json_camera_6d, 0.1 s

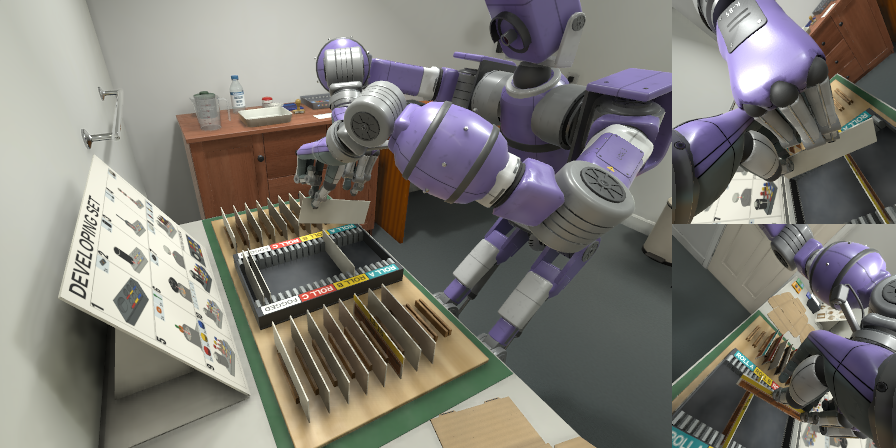R 29 -72 674, -23 88 41, 44 47 -76, 3, tips 15 34 125, 16 59 125, 7 44 74, -10 40 66. L -41 -45 652, -27 83 48, 52 55 -65, 0, tips 16 -40 124, 17 -52 126, 6 -45 63, -10 -43 56. Base. Camera 1348, 0 -85 -52
{"right": {"position": [0.029, -0.072, 0.674], "rotation": [0.867, -0.004, 0.498, 0.441, 0.472, -0.763], "gripper": 0.003, "thumb": [0.015, 0.034, 0.125], "index": [0.016, 0.059, 0.125], "middle": [0.007, 0.044, 0.074], "ring": [-0.010, 0.040, 0.066]}, "left": {"position": [-0.041, -0.045, 0.652], "rotation": [0.809, -0.076, 0.582, 0.522, 0.547, -0.654], "gripper": 0.000, "thumb": [0.016, -0.040, 0.124], "index": [0.017, -0.052, 0.126], "middle": [0.006, -0.045, 0.063], "ring": [-0.010, -0.043, 0.056]}, "base": [0.000, 0.000, 0.000]}

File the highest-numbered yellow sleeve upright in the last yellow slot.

{"right": {"position": [0.027, -0.069, 0.676], "rotation": [0.866, -0.003, 0.500, 0.445, 0.463, -0.767], "gripper": 0.003, "thumb": [0.015, 0.034, 0.125], "index": [0.016, 0.059, 0.125], "middle": [0.007, 0.044, 0.074], "ring": [-0.010, 0.040, 0.065]}, "left": {"position": [-0.041, -0.044, 0.652], "rotation": [0.809, -0.077, 0.583, 0.523, 0.547, -0.653], "gripper": 0.000, "thumb": [0.018, -0.050, 0.120], "index": [0.019, -0.041, 0.121], "middle": [0.007, -0.045, 0.063], "ring": [-0.010, -0.043, 0.056]}, "base": [0.000, 0.000, 0.000]}
